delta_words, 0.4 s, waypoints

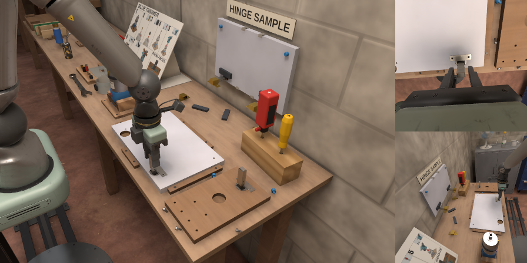R -118 552 638, 1 100 0, 56 0 -83, 34. Camera 624, 1 58 81, 100 -1 0

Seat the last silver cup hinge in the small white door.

R right 19 up 29 near 4 tipaway 0
